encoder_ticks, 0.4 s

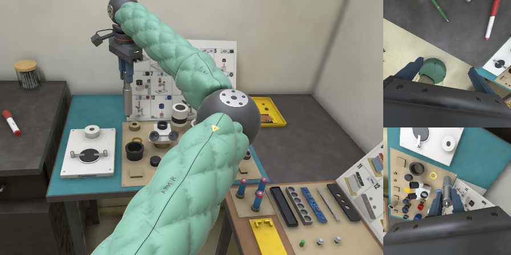R joints 97 26 -89 65 93 -96 -99, 989 -160 209, 0 0 -100, 67 75 0, 21. L joints 90 53 -71 117 -82 106 -85, 671 239 255, 0 0 -100, 50 -87 0, 110. Torso joints 564. Camera 117 -381 680, 81 0 -59, 7 -99 10
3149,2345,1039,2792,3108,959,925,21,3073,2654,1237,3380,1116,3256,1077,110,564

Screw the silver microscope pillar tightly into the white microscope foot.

3158,2330,1045,2864,3125,948,838,0,3074,2652,1237,3378,1117,3258,1077,110,562
